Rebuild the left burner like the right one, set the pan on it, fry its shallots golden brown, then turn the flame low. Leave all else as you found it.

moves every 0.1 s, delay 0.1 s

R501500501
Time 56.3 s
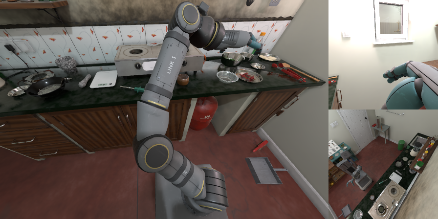C548 R560533347558559556579475445081t513490603i518589604m503590605e493566278 E496548

R501498501
R501494501e500495500
R501489500e500489500
R501482500e499481499
R501476500e500475500
R501469501e502471501
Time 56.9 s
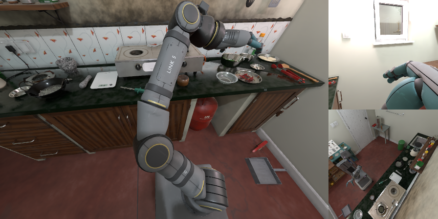C548 R558537347559559555578475443081t513490603i518589604m503590605e489570279 E496548

R501467501e503469502
R501467501e503469502
R501469500e502470501
R501471500e500472500
R501472500e500472500
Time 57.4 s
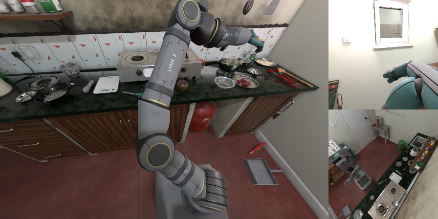C548 R563530342558559555579475444081t513490603i518589604m503590605e497564275 E496548

R501472501e500472500
R501472501e500472500
R501472501e500472500
R502473501e499472500
R501472500e499472500
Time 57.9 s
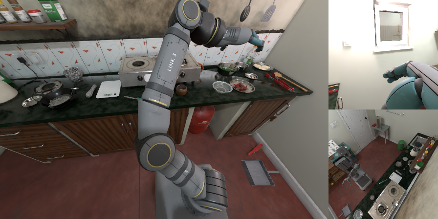C547 R558532345559559555579475443081t513490603i518589604m503590605e491566278 E496548

R501472500e500472500
R501473500e500473500
R501473501e500473500
R501472501e500472500
R501472501e500472500
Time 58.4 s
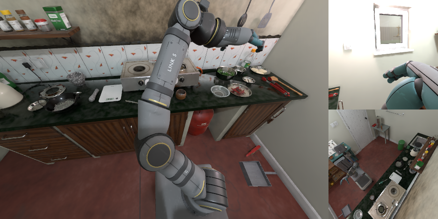C548 R558535345558559555579475444081t513490603i518589604m503590605e491569278 E496548

R501472501e500472500
R501472501e500472500
R501473501e499472500
R501476500e497473499
R501481500e496478498
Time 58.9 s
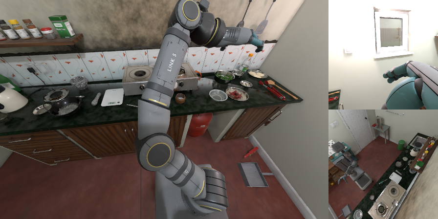C547 R560533349558559555579475444081t513490603i518589604m503590605e493567282 E496548

R501488500e497486498
hold
R501498501
hold
hold
E503499
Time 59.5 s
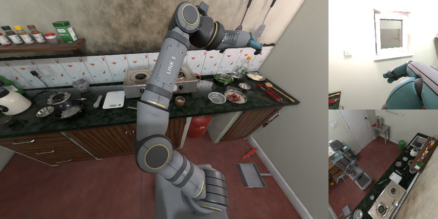C548 R565533350558559555579475444081t513490603i518589604m503590605e498566282 E496548

E521495
E552489
E586481
E610476
E615475
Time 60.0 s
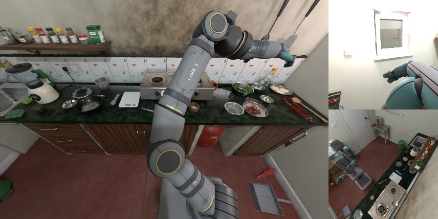C546 R578533338566559546569475432081t513490603i518589604m503590605e501566281 E508545

E598479
E564486
hold
hold
hold
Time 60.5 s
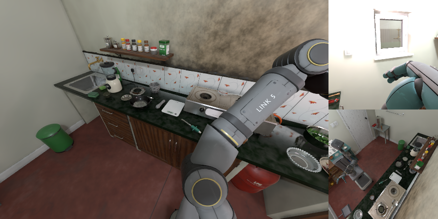C540 R619537291580559512533475409081t513490603i518589604m503590605e525570274 E531540

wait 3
E498500
E481501
E452502
E420503
E401504
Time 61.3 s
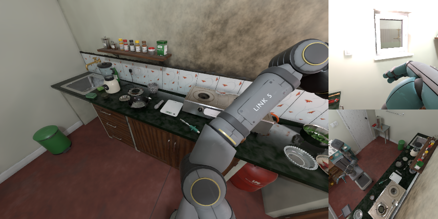C540 R618537293579559513534475409081t513490603i518589604m503590605e524570274 E528540

E403504
E428503
hold
hold
hold
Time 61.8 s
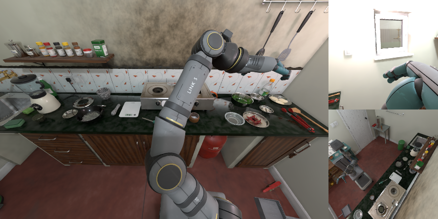C541 R576536336567559545568475431081t513490603i518589604m503590605e498569280 E504541

hold
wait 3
B500501500
B500504500
B501508500
B501513501
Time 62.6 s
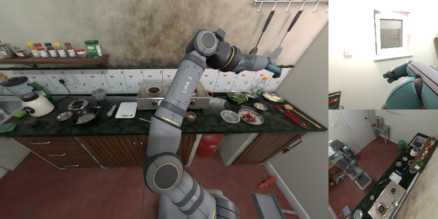C541 R572536338565559547571475434081t513490603i518589604m503590605e496569280 E503541

B501517501
B501521501
B502525501
B502529501
B502533501
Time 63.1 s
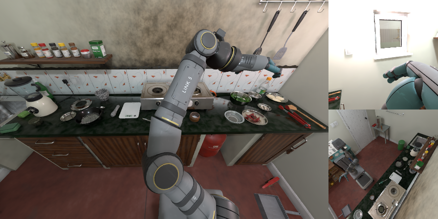C541 R573535336565559548571475434081t513490603i518589604m503590605e496569278 E503541

B502537501
B502541502
B503545502
B503548502
B503551502
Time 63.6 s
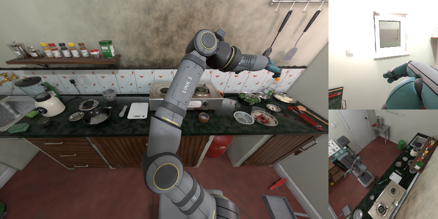C541 R574536336564559548572475435081t513490603i518589604m503590605e498569276 E503541

B503554502
B504558502
B504561503
B504564503
B504566503
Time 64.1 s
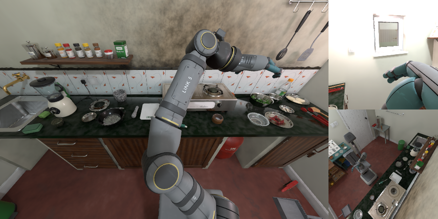C542 R575538341564559548572475435081t513490603i518589604m503590605e500571282 E503541

B504568503
B504571503
B504573503
B505575503
B505576503
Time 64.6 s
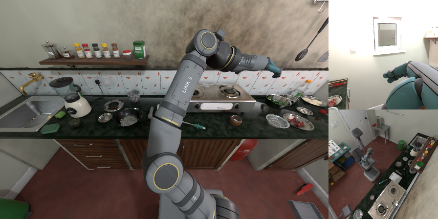C541 R570539335564559549572475436081t513490603i518589604m503590605e495572275 E503541

B505578503
B504580503
B505581503
B505581503
B505582504
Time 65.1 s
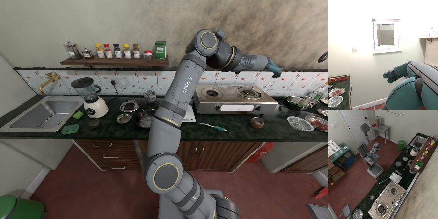C541 R570536342564559549572475435081t513490603i518589604m503590605e495569282 E503541

B505583504
B505583503
B505582503
B505582503
B505582504
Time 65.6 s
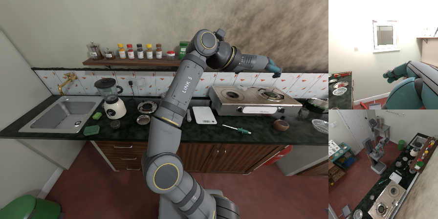C541 R569530338565559548571475435081t513490603i518589604m503590605e494563279 E503541

B505582503
B505581503
B505580503
B504578504
B504576503
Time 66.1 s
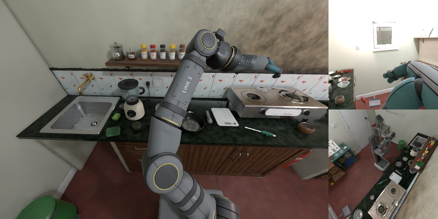C541 R568535337565559548571475435081t513490603i518589604m503590605e493568278 E503541

B505575503
B505573503
B504571503
B504569503
B504567503
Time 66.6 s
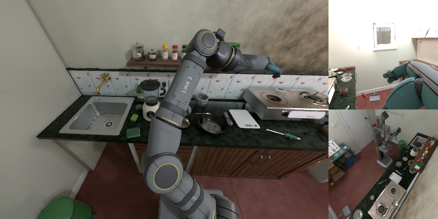C541 R571536337565559548572475435081t513490603i518589604m503590605e496569278 E503541

B504564503
B504561502
B504558502
B503555502
B503551502
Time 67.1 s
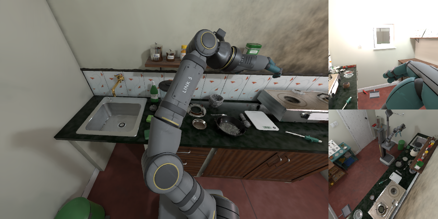C541 R573538341565559548571475434081t513490603i518589604m503590605e498572282 E503541

B503548502
B503545502
B502541502
B502537502
B502533501
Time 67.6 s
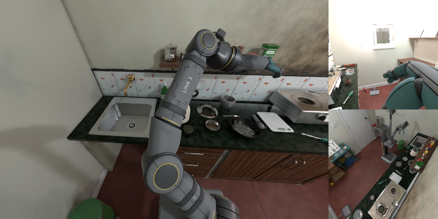C541 R570534338564559548572475435081t513490603i518589604m503590605e495567278 E503541

B502530501
B502526501
B501522501
B501517501
B501513501
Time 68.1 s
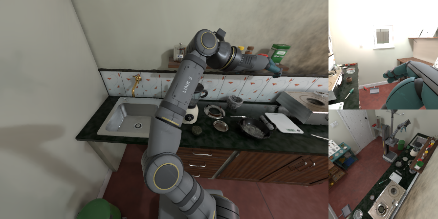C542 R574538338565559548571475434081t513490603i518589604m503590605e498572280 E503541

B501509500
hold
hold
hold
hold
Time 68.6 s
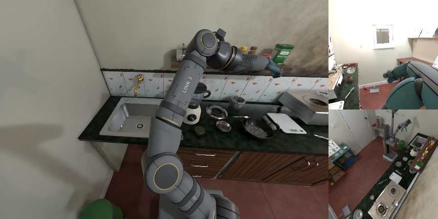C541 R575540334565559548571475434081t513490603i518589604m503590605e499573275 E503541

Re504492490
Re510484481
Re516478474
Re520477473
R501504502500498500500e516482476
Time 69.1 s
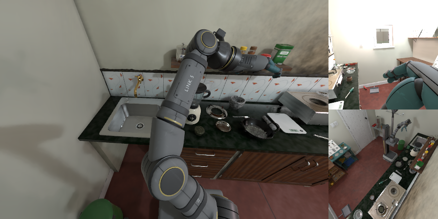C541 R575540334565559548571475434081t513490603i518589604m503590605e501569271 E503541

R501511505499496501500
R502524509497491502500
R502538513495486503500
R503549516494481504500
R502556518493478505500
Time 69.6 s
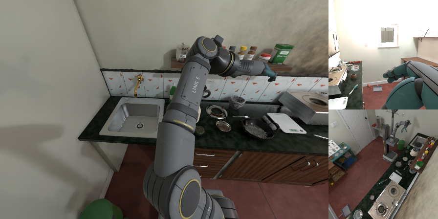C541 R575546336560561551576475441081t513490603i518589604m503590605e504565262 E503541

R502559519493476505500
R502561520493476505500
R503561520493476505500
R503562521493476505500
R503561521493476506500
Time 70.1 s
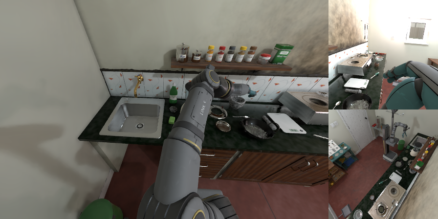C541 R575569344539570560592475470081t513490603i518589604m503590605e504565251 E503541

R503562521493476506500
R502561521493476505500
R503561521493476505500
R502561521493476505500
R503561522493476505500
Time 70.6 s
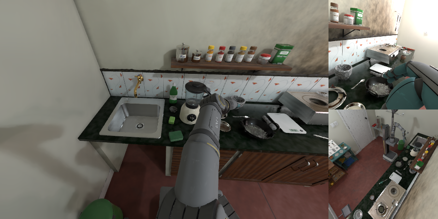C541 R574594352513578562598480503081t513490603i518589604m503590605e511560249 E503541

R503561522493475505500
R503561522493476505500
R503555520493478505500
R502544516495483504500
R502535513496486503500
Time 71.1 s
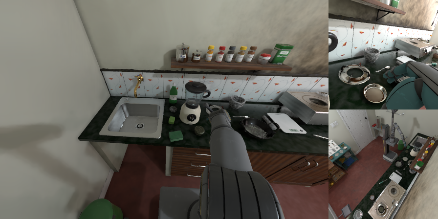C541 R574618360489584554593489536081t513490603i518589604m503590605e528554256 E503541

R502531511496489503500
R502529511496489503500
R502527512497489503500e569504507
R502527513498488503500e573509506
R502529513498487502500e566515510
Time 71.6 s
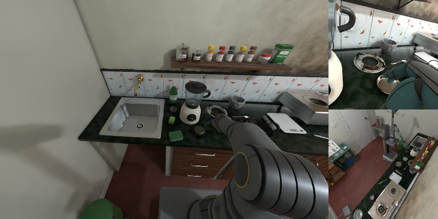C541 R574632364476586545585496552081t513490603i518589604m503590605e546553263 E503541

R501529511498488502500e553517512
R501526510497490501500
R501518506498493501500
hold
hold
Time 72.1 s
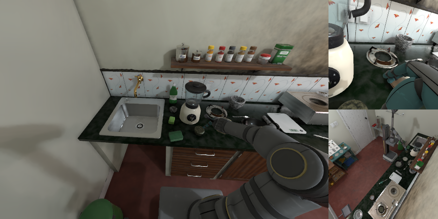C541 R574642368468587538577500564081t513490603i518589604m503590605e567559266 E503541

hold
hold
R499505501
R497511503
R494523505
R491533507
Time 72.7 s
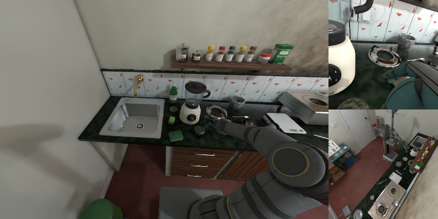C541 R574644369467587538575500566081t513490603i518589604m503590605e569561267 E503541

R489540509
R488541510
R489536510
R490530509
R492523509
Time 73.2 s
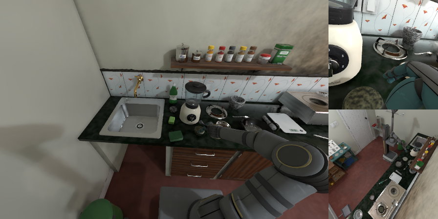C541 R570658372467587538575500566081t513490603i518589604m503590605e583572275 E503541

R493519508
R495514506
R496510504
hold
hold
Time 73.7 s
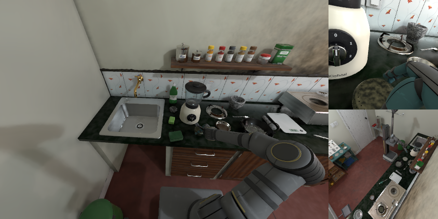C541 R567666375467587538575500566081t513490603i518589604m503590605e587579280 E503541

hold
R500500501t500502501i500498501m500497500
Rt500508501i500492501m500492500
Rt500511501i500489501m500488500
Rt500513500i500488500m500488500
Rt500499500m500488500
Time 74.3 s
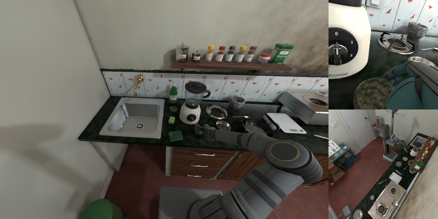C541 R567667375467587538575500566072t513496604i518581606m503582605e587580281 E503541

Rt500507501i500496501m500499500
Rt501525500i499486501m500496500
Rt502543495i499478499m500493499
Rt503545493i499472498m500488499
Rt504544492i499470497m501486498
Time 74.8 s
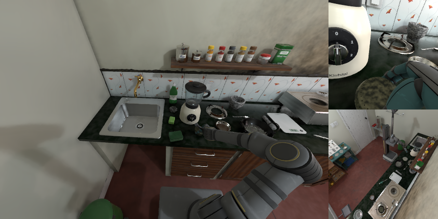C541 R567667375467587538575500566065t512500605i518579605m503576605e587580281 E503541

Ri499468497
Rm501488498
hold
hold
R500496500
R501491500
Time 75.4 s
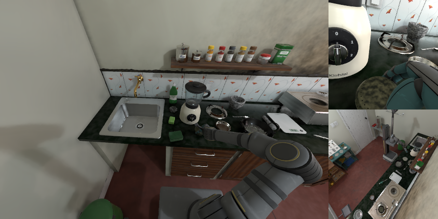C541 R567667375467587538575500566063t512501605i519579605m503575605e587580281 E503541

R502482500
R504472500
R508458499
R513447498
R518438498
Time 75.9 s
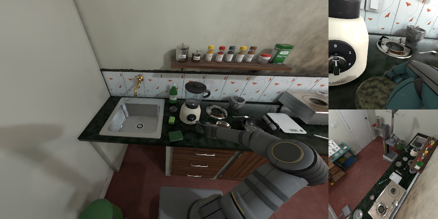C541 R568659375467587538575500566063t512501605i519579605m503575605e583574278 E503541

R521433498
R524432498500501500500e480479469
R526434498500502500500e499492469
R531441496500505500500t505543491e512501472
R537448495500507500500e514504477
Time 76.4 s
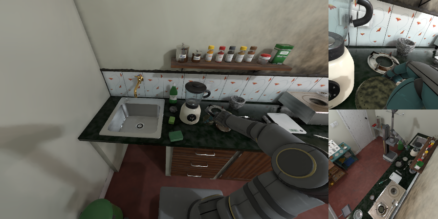C541 R577634374468587538576500565063t512501605i519579605m503575605e572562266 E503541

R545456494500510501500
R551463493500513500500
R558470492500516501500
R563476492500518500500
R565481492500520500500e506504503
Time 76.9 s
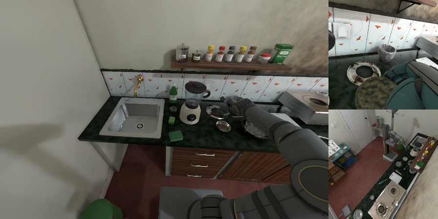C541 R594617372473587542585500553063t513501605i519579605m503575605e576563259 E503541

R564485492500519500500
R552488493500516499500
R538492495500512499500
R521495497500507499500
R510497499
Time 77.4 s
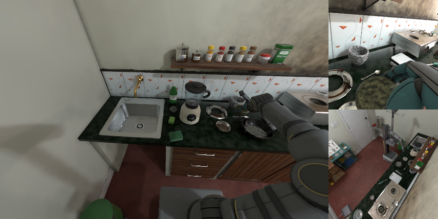C541 R617611369484587547595500532063t513501605i519579605m503575605e578565261 E503541

hold
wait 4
R499499501
hold
R499499501t506543491i497468496m501488498
hold
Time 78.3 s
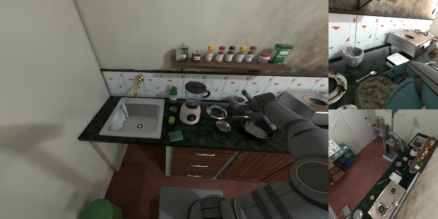C541 R620610369485587548596500529063t513501605i519579605m503575605e579565261 E503541

hold
B500499500
Rt501543491i499468497m502489499 B501495500
B502489500
B504483500
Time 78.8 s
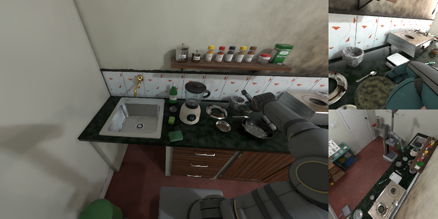C541 R620610369485587548596500529063t516501605i517579605m502574605e579565262 E503541

B505477500
B507471499
Rt501543492 B508465499
B509459499
B509454500
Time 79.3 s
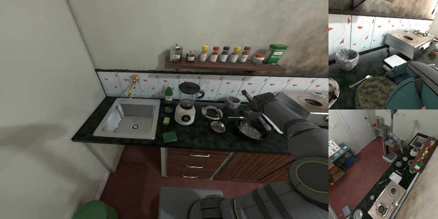C541 R622607372485587548596500530063t514501605i517579605m503574605e582562265 E503541

B510449499
B512445499
B513440499
B514436499
B514433499
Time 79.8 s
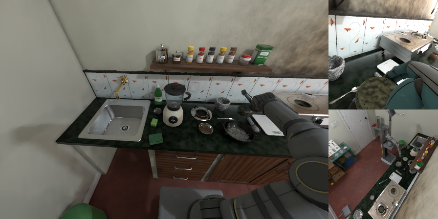C541 R619610374485587548596500530063t513501605i517579605m503574605e579565267 E503541

Rt501543492 B515430499
B515427499
B516425499
B516424499
B517422499
